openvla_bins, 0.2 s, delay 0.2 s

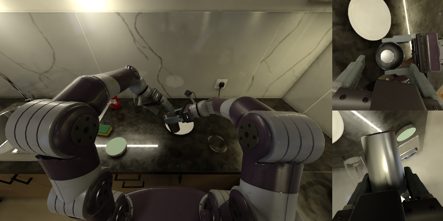R 20 35 574, -84 25 48, -35 42 -83, 70. L -12 3 543, 56 57 59, 75 -6 -66, 94. Base. Head 0 43. Camera 1470, 0 -73 -68

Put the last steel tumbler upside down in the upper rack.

128 128 128 128 128 128 162 144 136 140 129 128 128 255 128 128 128 128 128
